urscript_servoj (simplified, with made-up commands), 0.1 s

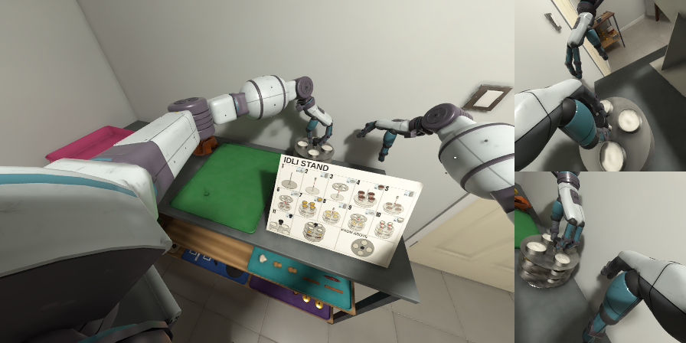R joints 96 11 -68 50 90 -50 -30, 960 104 194, 11 18 -98, 52 83 21, 119, tips 21 -14 152, 30 130 154, 6 130 154. L joints 94 46 -72 68 101 -63 -42, 872 317 171, 0 0 -100, -57 82 0, 23, tips 25 -35 153, 34 -80 155, 9 -78 154. Torso joints 505. Base. Head 42 43. Camera 161 56 629, 54 49 -69, 67 -74 0
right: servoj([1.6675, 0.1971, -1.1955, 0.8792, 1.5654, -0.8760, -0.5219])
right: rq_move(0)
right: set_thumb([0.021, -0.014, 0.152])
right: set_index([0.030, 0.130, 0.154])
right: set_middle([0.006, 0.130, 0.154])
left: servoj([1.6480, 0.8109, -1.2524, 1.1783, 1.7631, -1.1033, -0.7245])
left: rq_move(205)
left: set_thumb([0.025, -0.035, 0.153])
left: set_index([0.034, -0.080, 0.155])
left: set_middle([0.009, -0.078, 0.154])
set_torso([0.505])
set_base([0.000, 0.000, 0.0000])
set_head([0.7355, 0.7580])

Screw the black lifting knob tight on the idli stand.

right: servoj([1.6667, 0.1985, -1.1959, 0.8820, 1.5648, -0.8755, -0.5204])
right: set_middle([0.006, 0.130, 0.155])
left: servoj([1.6468, 0.8103, -1.2480, 1.1756, 1.7724, -1.1085, -0.7415])
left: rq_move(231)
left: set_thumb([0.025, -0.034, 0.153])
set_base([0.000, 0.000, -0.0002])
set_head([0.7347, 0.7569])
